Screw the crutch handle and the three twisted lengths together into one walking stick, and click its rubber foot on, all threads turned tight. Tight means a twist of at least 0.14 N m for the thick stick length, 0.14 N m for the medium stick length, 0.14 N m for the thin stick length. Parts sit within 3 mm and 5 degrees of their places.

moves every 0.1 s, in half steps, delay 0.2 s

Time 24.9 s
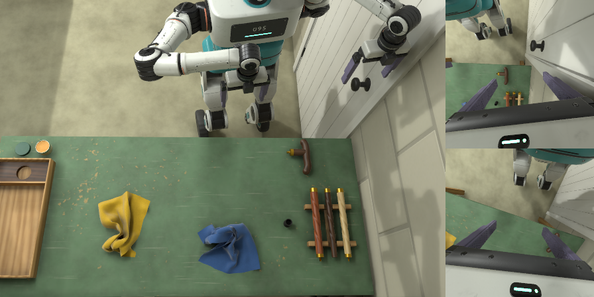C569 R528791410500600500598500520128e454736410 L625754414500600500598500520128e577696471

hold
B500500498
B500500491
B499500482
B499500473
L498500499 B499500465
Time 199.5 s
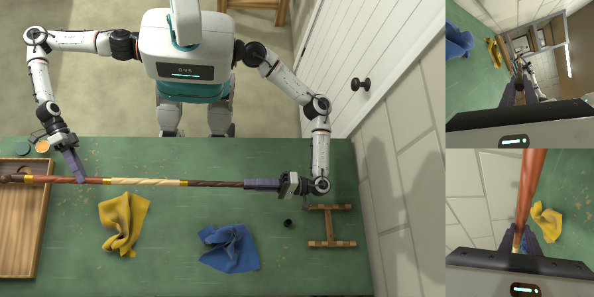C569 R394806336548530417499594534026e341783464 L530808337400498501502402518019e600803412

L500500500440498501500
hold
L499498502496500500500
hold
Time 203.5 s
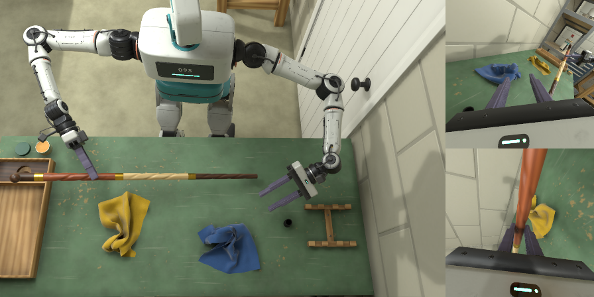C569 R401812342550539422478592532026e341783464 L549817323418535454442448563054e611794429

L518524486506470479500
L522524487506470479500
L525526490506470479500
L528526494505472481500
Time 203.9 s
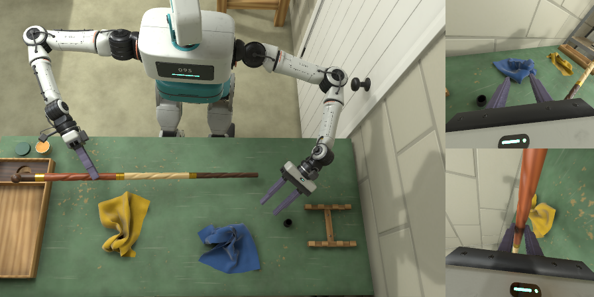C569 R402812342550539422479592532026e341782464 L553823319437549440422457545054e613789433

L530524494505472481500
L531526497506470479500
L530526499506470479500
L532526501506470479500
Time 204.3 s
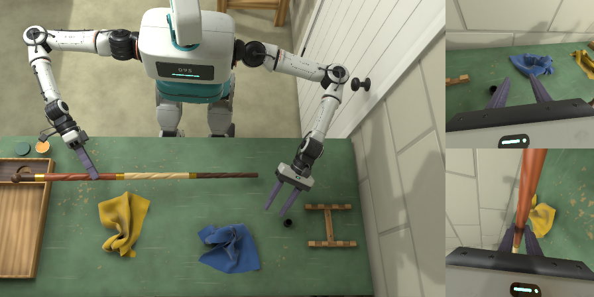C569 R402812342550539422479592532026e341782464 L559828318460560431408469525054e614787435

L534526506506470479503
L535526509506470479500
L536524512506470479504
L534522511505472481500
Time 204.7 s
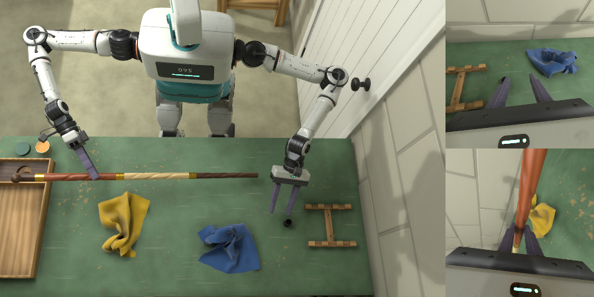C569 R402812342550539422479592532026e341782464 L566834319487568428401484503054e613787433

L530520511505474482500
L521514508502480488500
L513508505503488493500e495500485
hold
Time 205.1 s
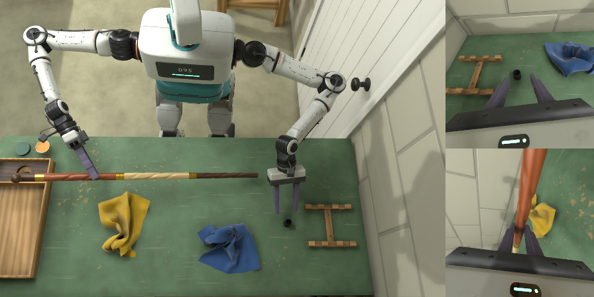C569 R402812342550539422479592532026e341782464 L572839321509570430401496484058e612790429

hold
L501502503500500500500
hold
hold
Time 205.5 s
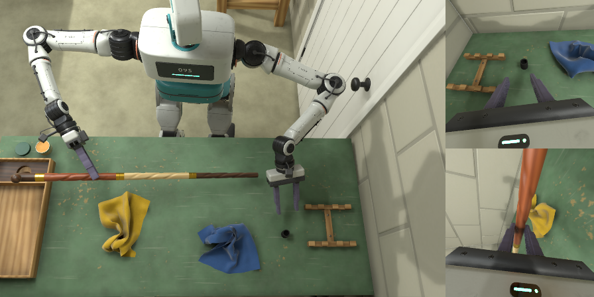C569 R402812342550539422479592532026e341783464 L574840321515571431402500479058e611790427

L497500492
L494500481
L491500467
L489500455
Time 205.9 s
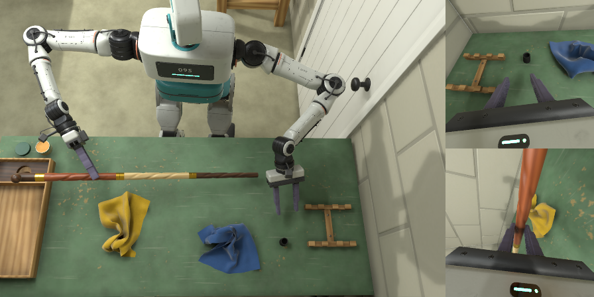C569 R402812342550539422479592532026e341783464 L574840321515571431402500479058e611791426

L487498450
L487498450
L491500462
L494500476
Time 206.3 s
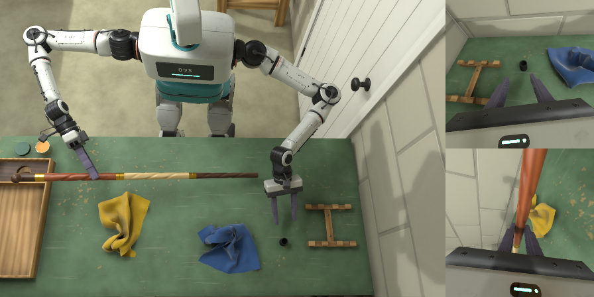C569 R402812342550539422479592532026e341783464 L571840310515571431402500479058e607794418

L497498490
hold
hold
hold
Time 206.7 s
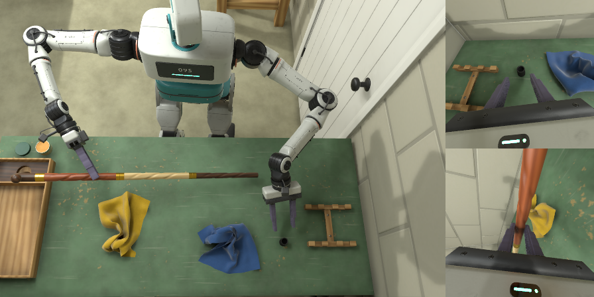C569 R402812342550539422479592532026e341783464 L570840306515571431402500479058e604795414

L500506489
L500516477
L502526467
L504530461
L505532464
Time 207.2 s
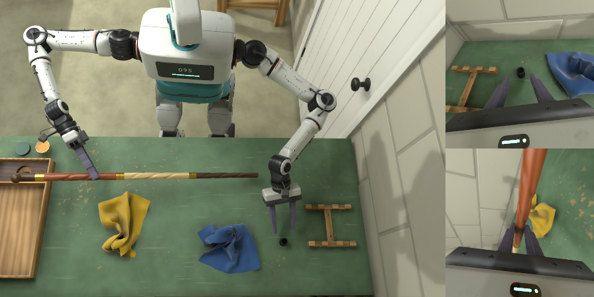C569 R402812342550539422479592532026e341783464 L570841304515571431402500479058e602796412

L506532468
L505526476
L504516484
L503506493
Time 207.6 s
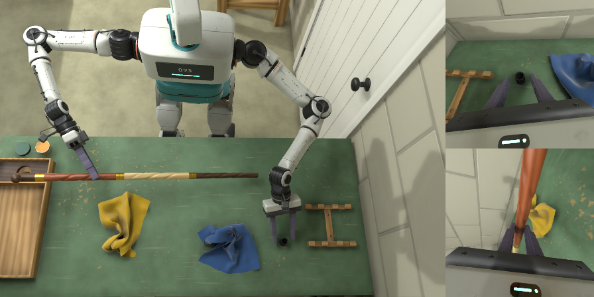C569 R402812342550539422479592532026e341783464 L571848296515571431402500479058e598800407

hold
hold
L499500502500500500460
L500500500500500500460
L500500500500500500460
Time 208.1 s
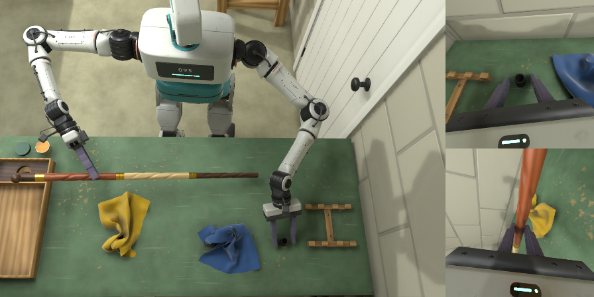C569 R402812342550539422479592532026e341783464 L572851293515571431402500479058e597801406

L500500500500500500460
L500500500500500500472
hold
hold
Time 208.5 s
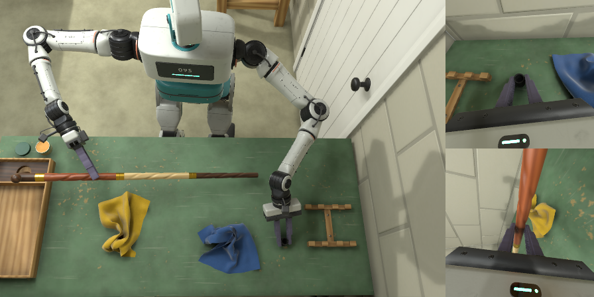C569 R402812342550539422479592532026e341783464 L572851293515571431402500479028e597801406

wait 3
L500490500
L500476500
L501458503501500498500
L502446505502502494500
L505444510502504488500e504474495
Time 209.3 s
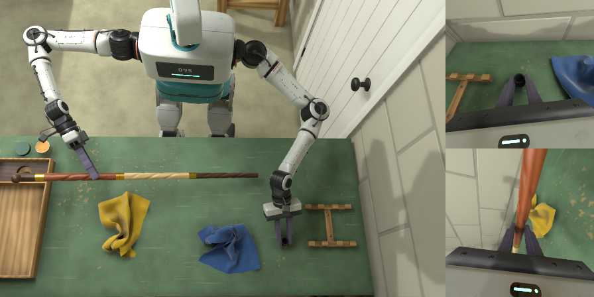C569 R402812342550539422479592532026e341783464 L572848293515571431402500479028e597800406

L505452515505506482500e505472498
L507460522509508476500
L508468524511510472500
L507472526510512469500
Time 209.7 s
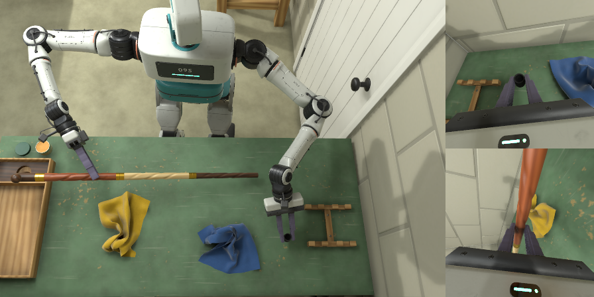C569 R402812342550539422479592532026e341782464 L572836295520571432402511483028e598795405

L509472527510512468500
L511472528510512468500
L509472527510512468500
L509470527510510468500
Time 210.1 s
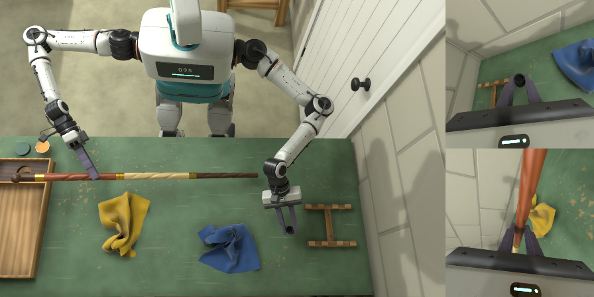C569 R402812342550539422479592532026e341782464 L574831301530570435406532492028e598791405

L507472526510510468500
L507474526510512468500
L508478529510512468500
L509484531510510469500
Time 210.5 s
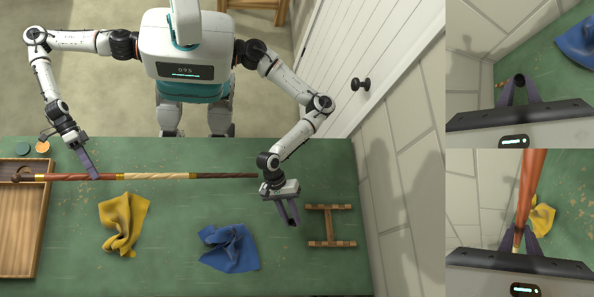C569 R402812342550539422479592532026e341782464 L576824307542566438418557505028e598788404

L509492533510510469500
L508498535510512468500
L508502535512512468500
R504494500499502497500 L507504537512510468500
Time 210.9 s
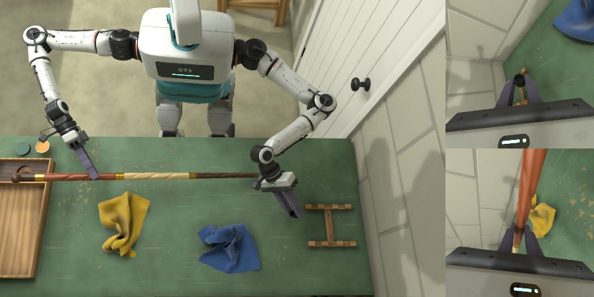C569 R402812342550539422479592532026e341782464 L578821313551560438433573515028e599787405

R507494498499504497500 L507504537510510468500
R513494494501506498500 L507504537510512469500
R518492492501506496500 L507504537510512469500
R521492489500508496500 L507504537510510468500
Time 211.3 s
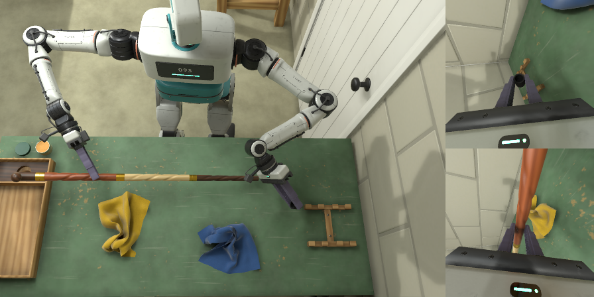C569 R402812341548539421479592533026e341782464 L579822322560550437458586528028e601787407

R522490487500510496500 L504504536510510468500
R521490489498508493500 L499504532509510471500e500494500
R520492493499506491500 L494506526509508478500e497478492
R519498496501504487500 L483508517506504485500e488482481
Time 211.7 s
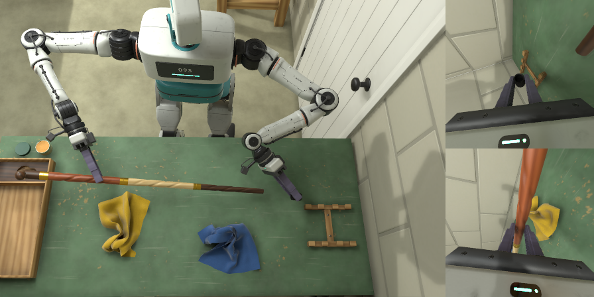C569 R406811339543539418482592534026e341781460 L580822329565540435480591536028e602787409

R515500499499500487500 L472510511503502493500e480492473
R513502501499498487500 L468510505e477490470
R508502501500500489500 L469508503e473486468
R506502502 L476506502e481490478
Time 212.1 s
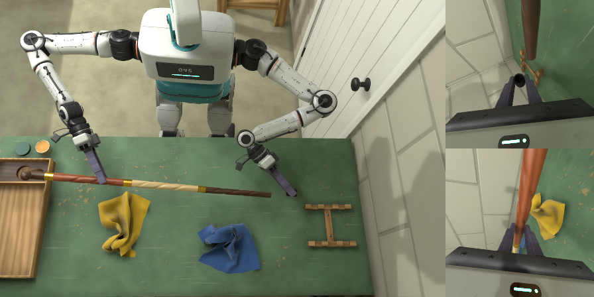C569 R410811337543535417490593534026e341780457 L576824334566535434493591541028e600784406

R504500501498500495500 L485504501e485492484
hold
R500498500500500496500
hold
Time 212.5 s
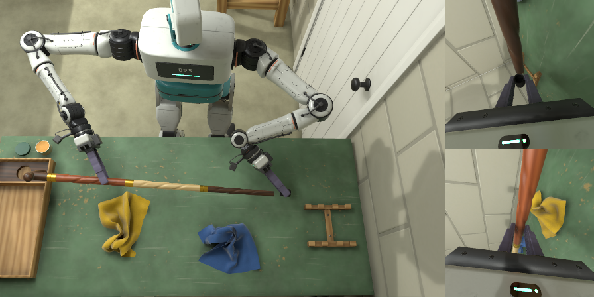C569 R411812337544534417493594534026e341780457 L571826334566535434493591541028e595782400

hold
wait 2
R499496502
hold
hold
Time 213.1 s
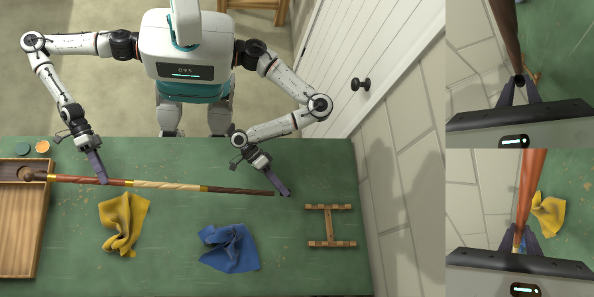C569 R411812337544534417493594534026e341780456 L571825334566535434493591541028e595782400

hold
L492504499
L484506496500502500500e486494486
L479504494e482488480
L475500497e476490480
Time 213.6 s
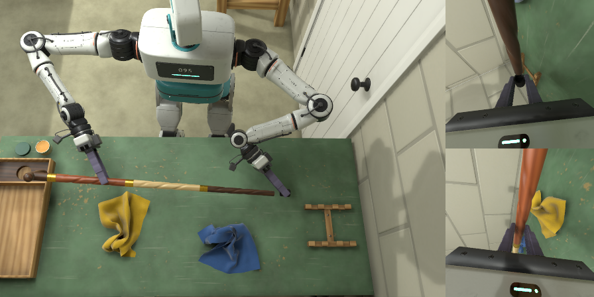C569 R411811337544534417493594534026e341780457 L570826334566535434493591541028e595782400

L477498500e479492481
L480498501e479492483
L480498501e480490484
L480498501e480486484
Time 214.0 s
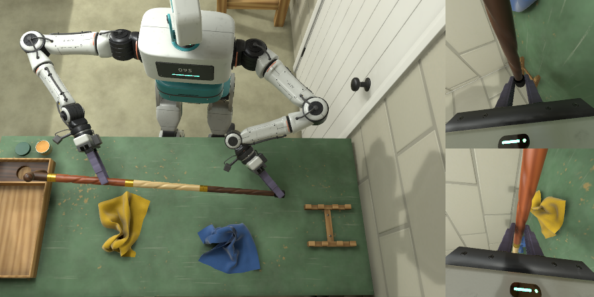C569 R411812337544534417493594534026e341780457 L565826333566535433493591541028e590780396

L480498501e479484483
L482498502e478486485
L480498501e478484485
L480496501e473482486
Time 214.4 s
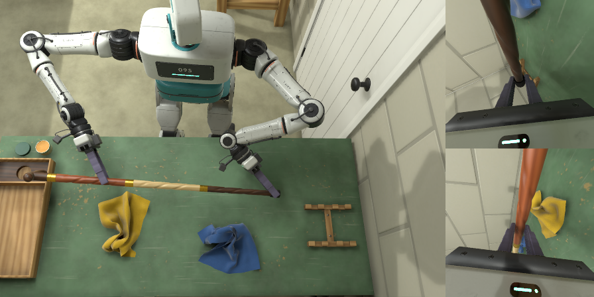C569 R411811337544534417493594534026e341780456 L561826333566535433493591541028e586777392

L476494502e472480485
L471496502e472482485
L472496500e479486488
L475498499e482492491
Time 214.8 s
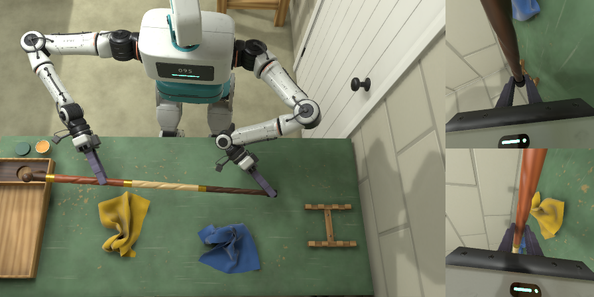C569 R409812337544534417493594535026e341781457 L559826333567535435493591541028e581773389

R518494503 L481498499e485490494
R520494503498496495500 L487496501e494484498
L499498502e499478504
L511502500e505474508
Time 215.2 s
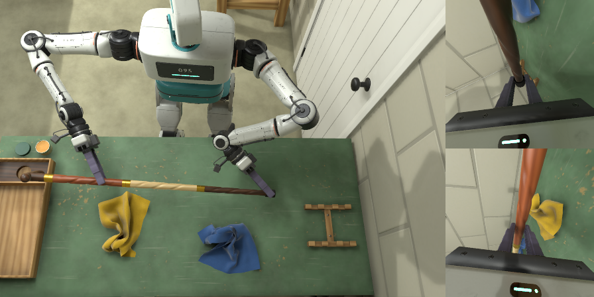C569 R408812337542534416493594535026e341781458 L557826333568534435493591541028e579771388

L515502499e511480511
L517500500e509484510
L513500501e506492507
L508500501e503498503
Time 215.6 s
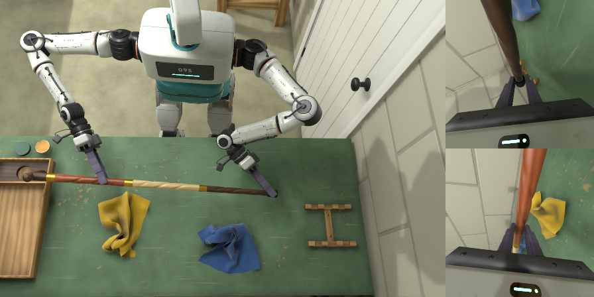C569 R410811337544533416493594534026e341780457 L559826333566535434493591541028e580766389

hold
hold
R496500500504502495500 L503502503503500499500
R499504504510502495500 L501504509509500499500
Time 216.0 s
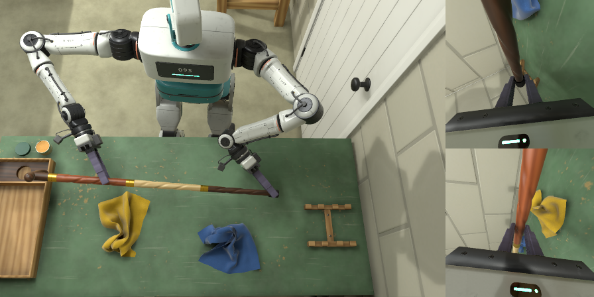C569 R411812338545533417493594534026e341780456 L560826333565535433493591541028e580765390

R504512506517502496500 L508510514518500498500
R512516509523502496500 L514514518524500498500
R515522510528502494500 L519516524529500498500
R517524513530502494500 L518518526531500497500
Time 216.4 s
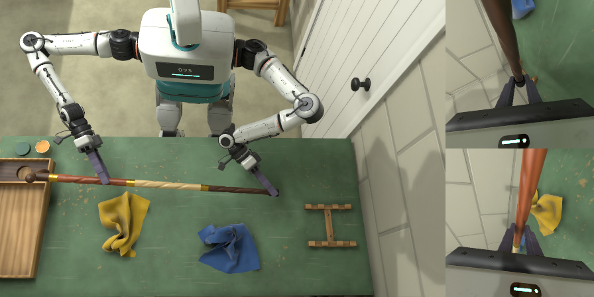C569 R412814338545539420494591541026e341779455 L561827334566539436494588548028e581764391

R518526515532502495500 L520518525533500498500
R518526515532502495500 L520518525533500498500
R520528516532502495500 L522518527533500498500
R518528515532502495500 L520516527533500498500
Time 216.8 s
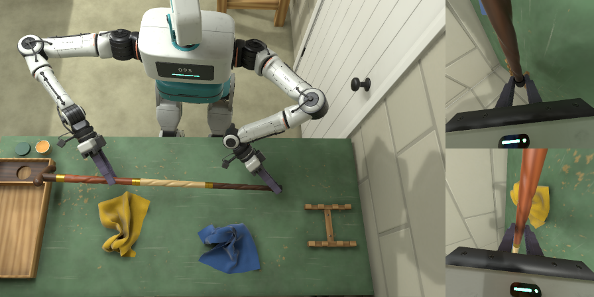C569 R416820341546556431496579562026e342777449 L565831340567552447496574567028e585763394

R519528518532502495500 L520516527533500498500
R518530520532502495500e515478461 L520518525531500497500
R518530520532502495500e515482461 L520518525533500498500
R518530520532502495500 L520518525533500498500
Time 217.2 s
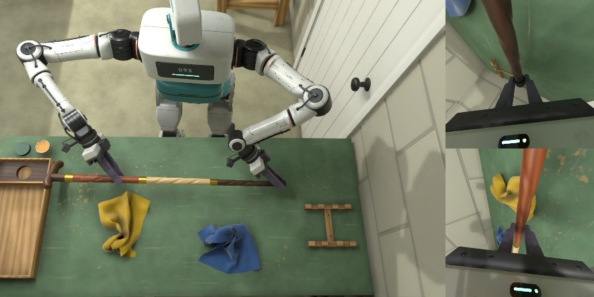C569 R420826344547569445497563578026e344774440 L569834345567562459497557582028e588762396

R514532518532502495500 L517518523534500496500
R510532514531502497500 L513518518533500498500
R505530508533502498500 L508518512533500498500
R502532505533502498500 L505518508531500497500
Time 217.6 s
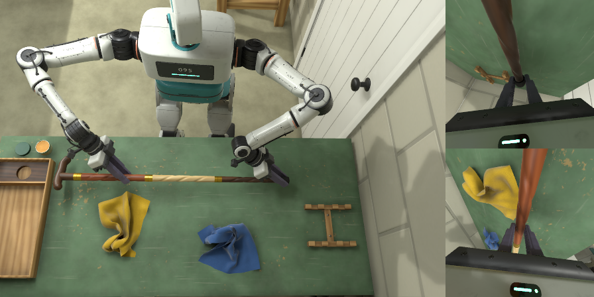C569 R424835349548581467499538592026e347771431 L574839351569569478499532595028e588762397

R501532503529502496500 L503520503529500496500
R499532502525502497500 L502520501525500497500
R499530502518502498500 L499522502518500498500
R499528502509502499500e515500478 L499526502511500500500
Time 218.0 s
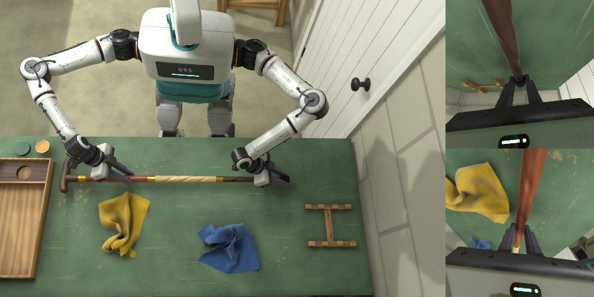C569 R425841350550585485499517599026e352771421 L575843353570571494499510599028e585764393

R499524502504502501500e509500488 L500526500504500500500e490506492
R498518499 L500522500
R498514499 L500514500
R498510499499502502500 L499510502
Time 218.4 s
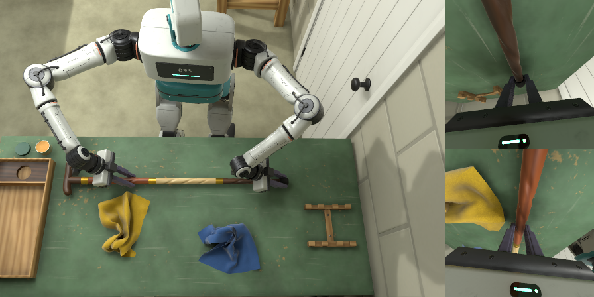C569 R425849351551586496500505600026e355773417 L575849353571570502499498600028e581767390

L500506500
hold
hold
hold
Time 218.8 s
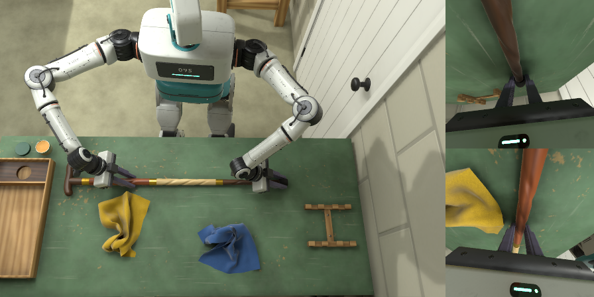C569 R425852350551586496500505600026e355774416 L575852353571570502499498600028e581768389

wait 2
R500502500501502503512 L501498503500500500515
hold
L500498500
R498502499500502500500
hold
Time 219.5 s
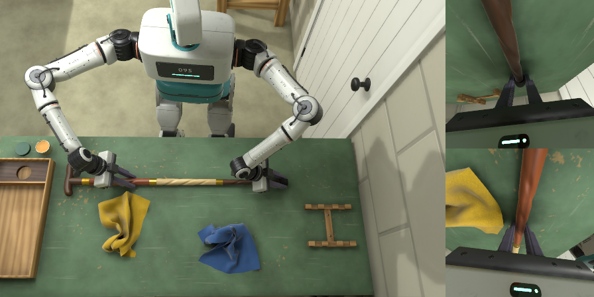C569 R425852351550587496499505600026e355774416 L575852353571570502499498600028e581768389

hold
R499498502500500500517 L500498500500500500513
R499494502 L498490499
R500484500 L496478500
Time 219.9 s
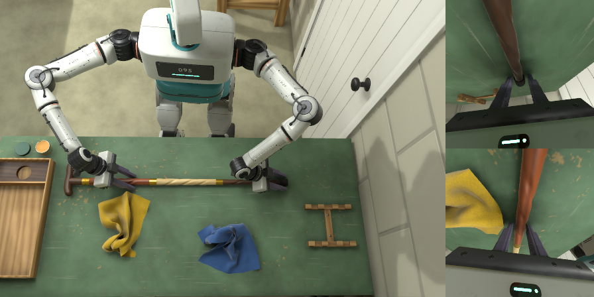C569 R425852350550586495500505600038e355774416 L575851353571570502499498600043e581768389

R498472499 L493464502
R495458502501500503500 L492452503500500504500
R495446509502500505500 L491444512500500511500
R494436517500500511500e497464514 L493440519499500519500
